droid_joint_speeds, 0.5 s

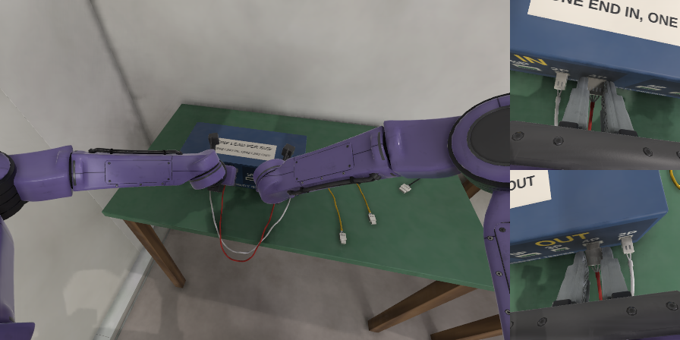R joints 121 3 43 100 -88 -57 -55, 559 -26 62, 57 -7 -82, -13 -99 0, 19. L joints 101 40 64 107 39 64 58, 586 128 62, 58 -8 -81, -12 -99 0, 19. Torso joints 678. Base. Camera 125 7 613, 67 5 -74, 8 -100 0

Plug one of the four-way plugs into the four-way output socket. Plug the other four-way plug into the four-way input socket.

[-0.05, 0.02, 0.01, -0.08, 0.01, 0.00, -0.08, 1.00, 0.01, 0.02, 0.00, 0.04, -0.01, 0.02, 0.01, 1.00, -0.002, 0.001, 0.000, -0.004]
